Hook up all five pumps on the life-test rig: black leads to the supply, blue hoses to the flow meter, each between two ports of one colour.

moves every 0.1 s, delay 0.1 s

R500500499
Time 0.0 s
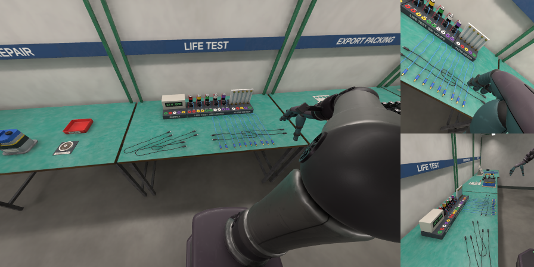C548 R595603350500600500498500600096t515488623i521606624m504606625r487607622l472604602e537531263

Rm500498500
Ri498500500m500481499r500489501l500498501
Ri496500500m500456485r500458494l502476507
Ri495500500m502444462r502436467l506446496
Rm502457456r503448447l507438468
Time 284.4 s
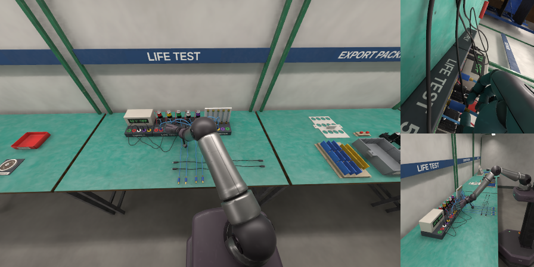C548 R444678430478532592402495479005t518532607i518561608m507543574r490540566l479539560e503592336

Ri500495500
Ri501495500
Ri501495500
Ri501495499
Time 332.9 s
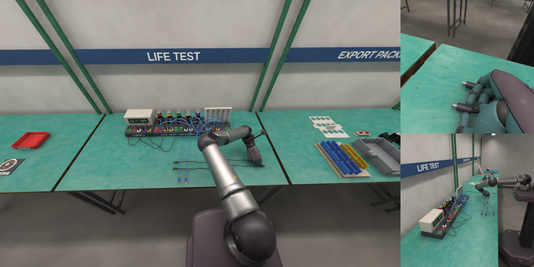C548 R599698365549587499499499400005t518530606i518558608m507543574r490540566l479539560e508621344

Rt500508497i501493496m500500498r500500497l500501498
Rt501514494i503488493m500500497l501500497
Rt500513494i502488493m500500497r500500497
Rt500512495i501488494m500500497r500500497l501501497
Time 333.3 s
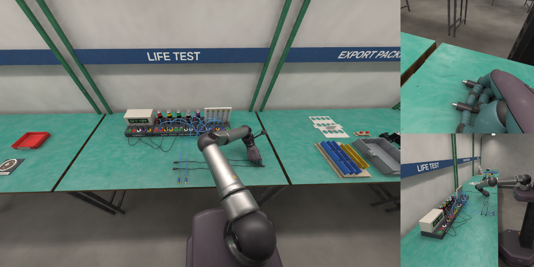C548 R599699366549587500499500400001t519534605i520557606m507543572r490540564l479539558e508621343

Ri496489494m500500497r500500497l501500497
Rm500500497r500500497
Ri502488494m500500497r500500497l500500498
hold
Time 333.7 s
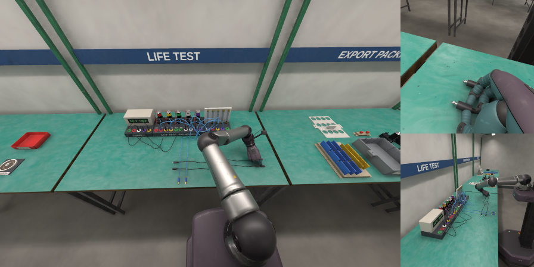C548 R599698366549587500499500400000t518535605i519556606m507543569r490540561l479539555e508621343

Rm500500497r500501497l500501498
R500499499
R501493499
R501483499m500501498r499501499l500501499
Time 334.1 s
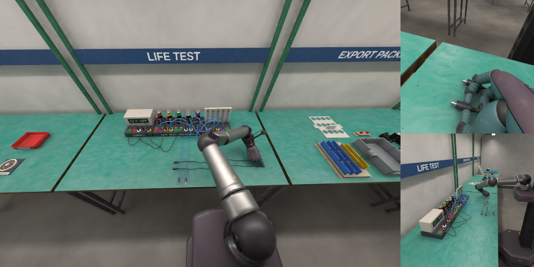C548 R599699366549587500499500400000t519535605i523557608m507543565r491541558l479540552e508621343

R501471498t501509495i498489493
R500460498t502505497i497493496m500501498r499501499
R500452499t502504498i497494497m500501498r500501499l500501499e491480496
R500458499m500501499e491489496
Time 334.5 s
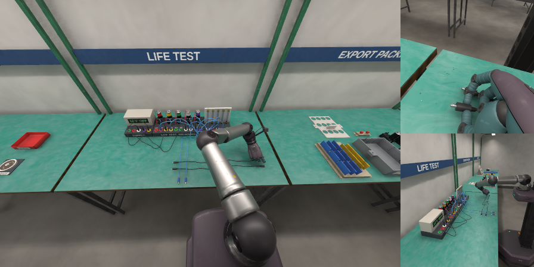C548 R599690365548587500499500400000t517535606i523556607m507544563r490542557l478541551e507616342

R501474499i500494497r500502499e495497498
Rt501505497e498501499
Rt501504497
hold
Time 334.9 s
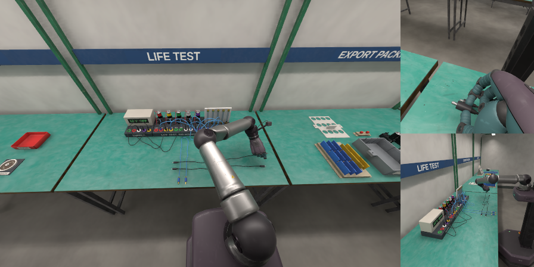C548 R599680365548587500499500400002t518534606i519556608m507545562r490543556l478542551e504613342

R500499499
B500504500
B500514500
B500528500
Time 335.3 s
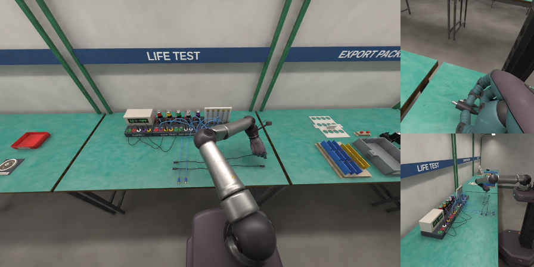C548 R599679365548587500499500400002t519534606i519556608m507545562r490543556l478542551e504612341

B500541501
B500552501
B500558501
B500560500
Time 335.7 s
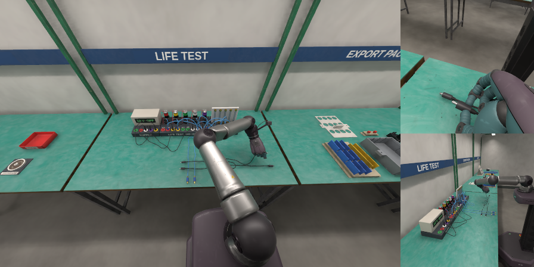C548 R599679365548588500499500400002t519534606i519556608m507545562r490543556l478542551e503612341

B500558500
B500552501
B500542501
B500530500
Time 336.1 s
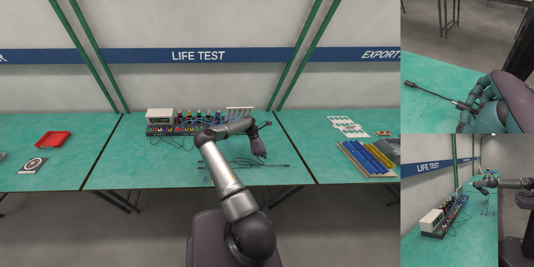C548 R599679365549587500499500400002t519534606i519556608m507545562r490543556l478542551e505612341

B500516500
hold
hold
hold
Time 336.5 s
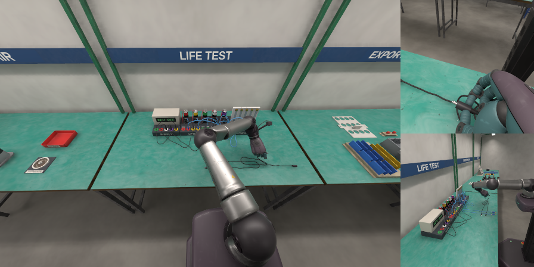C548 R600679365549587500499500400002t519534606i519556608m507545562r490543556l478542551e506612342

hold
hold
hold
hold
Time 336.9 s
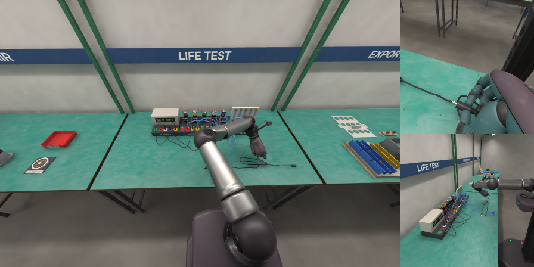C548 R599679365549587500499500400002t519534606i519556608m507545562r490543556l478542551e504612341

hold
R493493502500506505500t499504498
R484487506501511511500
R476482509502515515500
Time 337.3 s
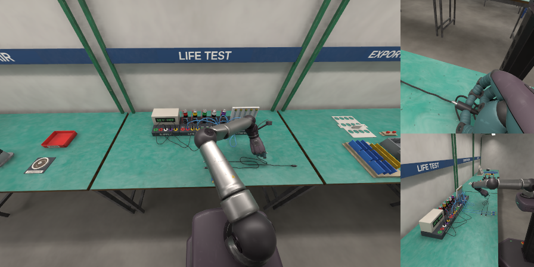C548 R598678366546589498496500400002t519534606i519556608m507545562r490543556l478542551e505612342

R472482509502516516500
R467483510502516516500t500506497i501493496
R464485510503516516500t501507496i502491495
R460486511504516515500t501509496i502490494
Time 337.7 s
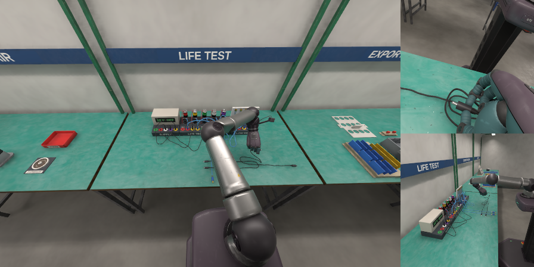C548 R586672369528596494477500403002t518534606i519556608m507545562r490543556l478542551e512604343

R457488511505516515500t501510495i502489493
R454490511506516515500t501511494i502488492e508475496
R452491512507517515500t501512493e509469493
R450492512508517515500t502514493i502486492e510464491
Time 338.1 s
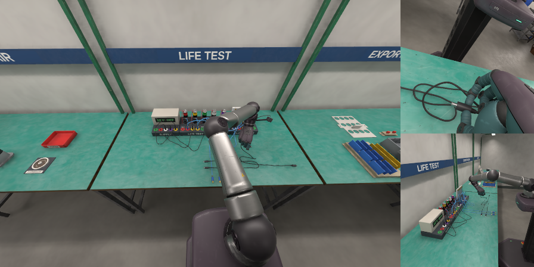C548 R570669374510599496458501409001t518534606i521556607m507545562r490543556l478542551e515596342

R448492513508516515500e507466489
R446493513509516514500e507464487
R445495514509516513500e502470487
R444496515510516513500
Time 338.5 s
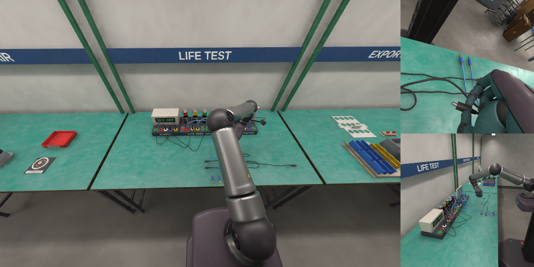C548 R551666379493600506441501419001t518534606i519556608m507545562r490543556l478542551e517584338

R443497515511516513500
R442498516511516512500
R443499516512516511500
R443500517512516510500
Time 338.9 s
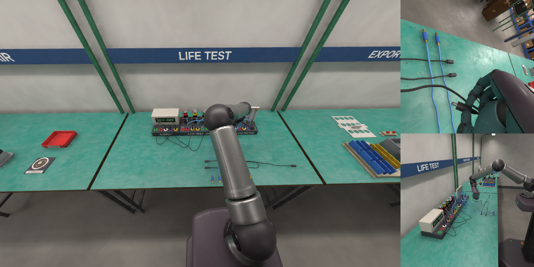C548 R531666386482596521426501432001t518534606i519556608m507545562r490543556l478542551e514576333

R444501517513516510500
R445501518514517510500
R446502519514517509500
R447503520514516508500
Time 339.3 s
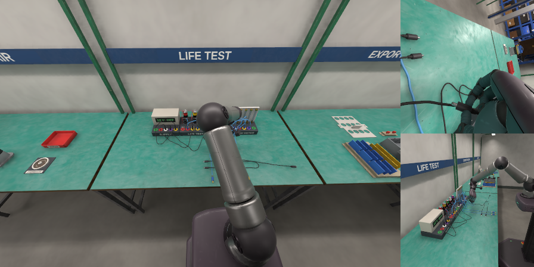C548 R511666394477589540414501449001t518534606i519556608m507545562r490543556l478542551e509570328

R448504521515516507500
R450505521515516506500
R453505521516516506500e479500488
R457506522516516505500
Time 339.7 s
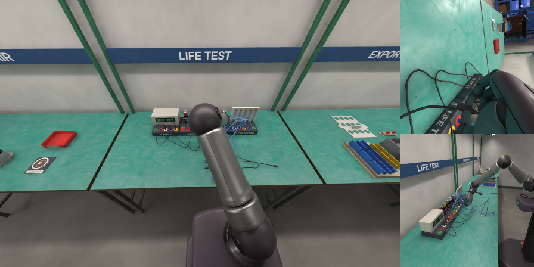C548 R493667403480579558406501467001t518534606i519556608m507545562r490543556l478542551e503568323

R459506524516516504500
R463507525516516503500
R465508525516516502500
R469508526517516501500
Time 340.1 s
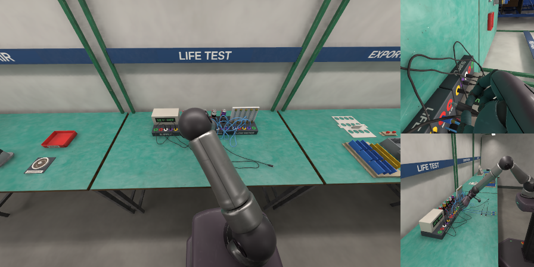C548 R479669412490566575401501486001t518534606i519556608m507545562r490543556l478542551e495569320

R473509527517517501500
R478509528517517500500e466532495
R483509529516516499500
R488508528512511499500
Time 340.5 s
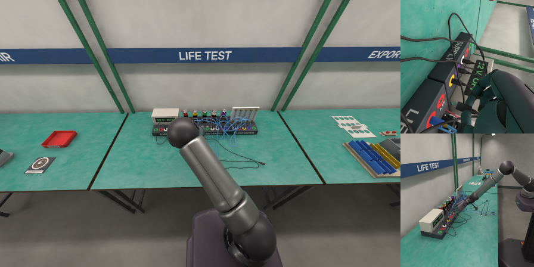C548 R470672423506550586400501507001t518534606i519555608m507545562r490543556l478542551e486577319

R493507526508506499500
R497504518
Rt502512494i502488493
Rt502508497i502492496
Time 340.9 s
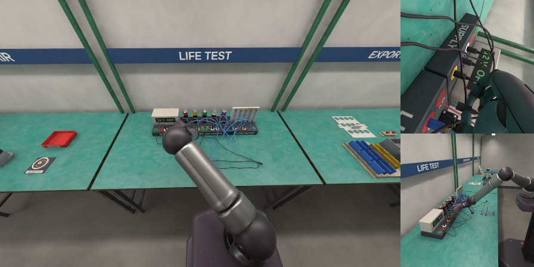C548 R468675431514543589401502514001t518534606i519555608m507545562r490543556l478542551e481586320

Rt501506497i501493496
hold
hold
Rt501506497i501493496
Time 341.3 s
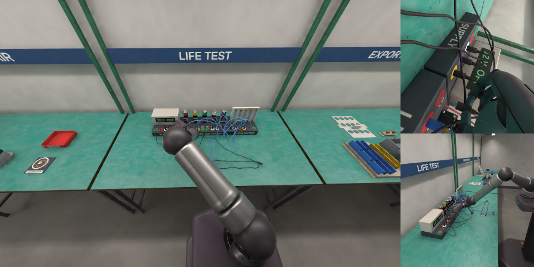C548 R468674431513542590401502514002t518534606i519556608m507545562r490543556l478542551e481587320

hold
R502498499
hold
hold
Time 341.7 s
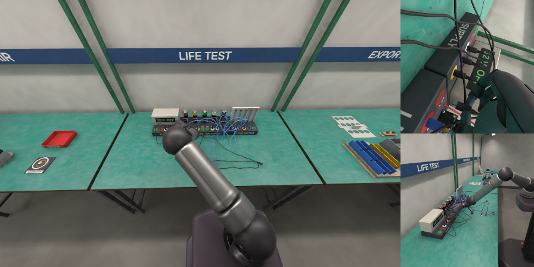C548 R468674431513542590401502514002t518534607i519556608m507545562r490543556l478542551e481587320

R501499500
hold
hold
hold
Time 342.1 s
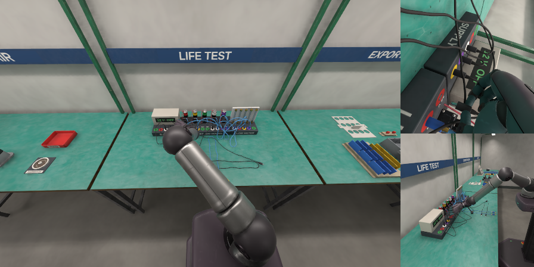C548 R468674431513542590401502514002t518534607i519556608m507545562r490543556l478542551e481587320

hold
R501506498500501500500
R500512497
R500514497
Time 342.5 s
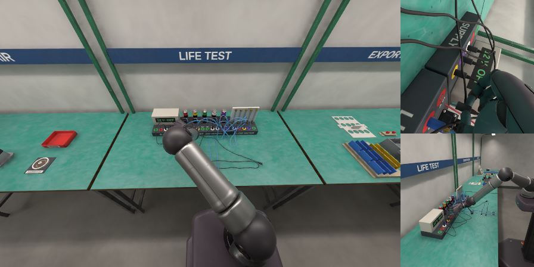C548 R468676431514542590401502515002t518534607i519556608m507545562r490543556l478542551e481587320

R500510498
R501506499
R501504499
R501503500
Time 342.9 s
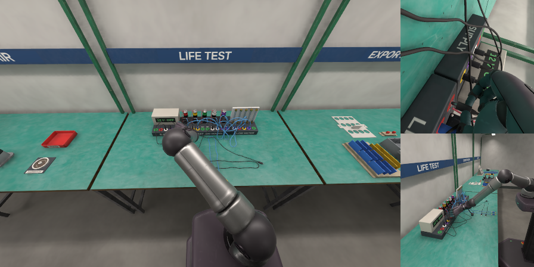C548 R468679431514542589401502515002t518534607i519556608m507545562r490543556l478542551e480591321

R501502499499500500500
R502503499t500508496i501492496
R502503498t501509496i502491496
R501503499t501510495i502489495
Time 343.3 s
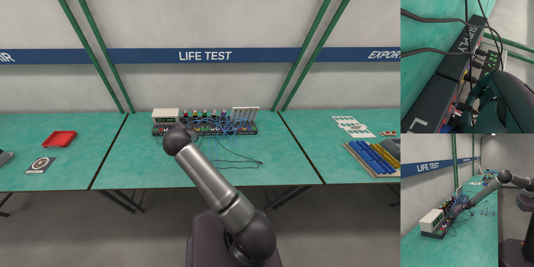C548 R468680431514543589401502515002t517534606i519556608m507545562r490543556l478542551e480591321

R501503500t502512494i502488493
R501504500t502513493i502487492
R502504499t503514492i502486491
hold
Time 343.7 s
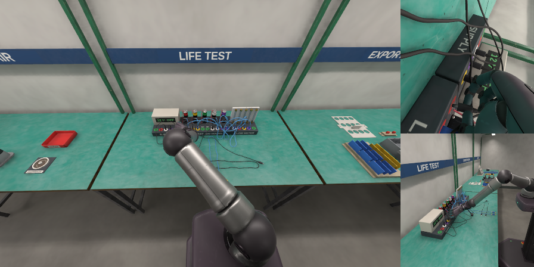C548 R467680431514543589401501515001t515535606i522556608m507545562r490543556l478542551e480591322

Rt504514493
hold
hold
hold
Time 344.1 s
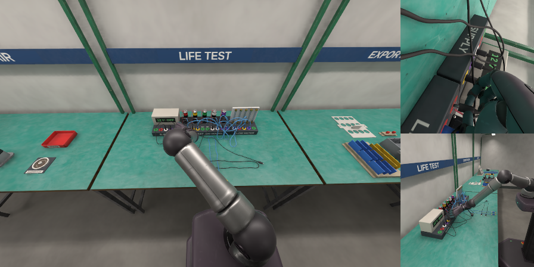C548 R467681431514543589401502515001t515535606i519556608m507545562r490543556l478542551e480592322

hold
hold
hold
R501499498
R501495498
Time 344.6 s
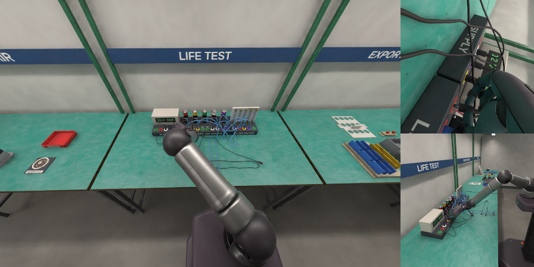C548 R467681431514543589401502515001t515535606i519556608m507545562r490543556l478542551e480592322

R501490498
R501487499t504512494i502487493
R500488499t503508496i501491495
Rt503506497i501492496
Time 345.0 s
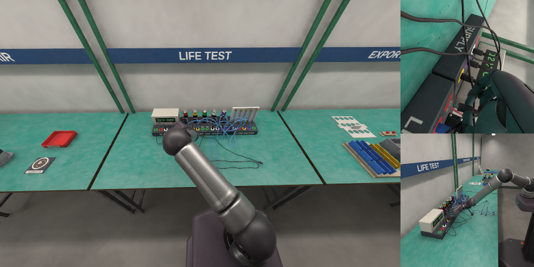C548 R467678431514543589401502515001t516535606i519556608m507545562r490543556l478542551e480589321

hold
Rt502507497
hold
hold
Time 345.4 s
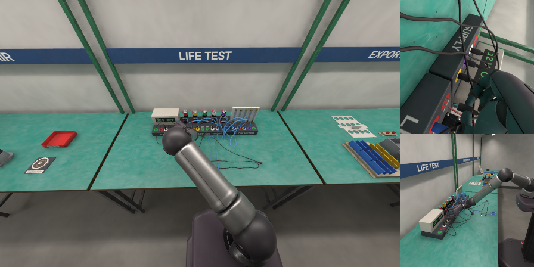C548 R467677431514543589401502515002t517534607i519556608m507545562r490543556l478542551e480588320

R502502500502500501500
R502505500
R501507500503500501500
R501507500
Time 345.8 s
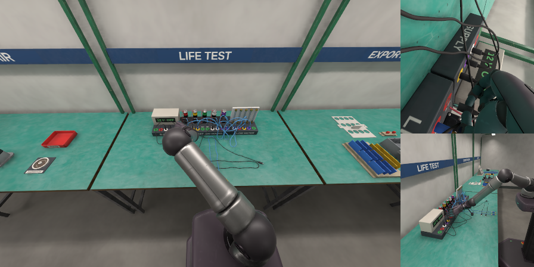C548 R467678431514542590401501515002t517534607i519556608m507545562r490543556l478542551e480590321

R501506499
R501504499
R501503499
hold
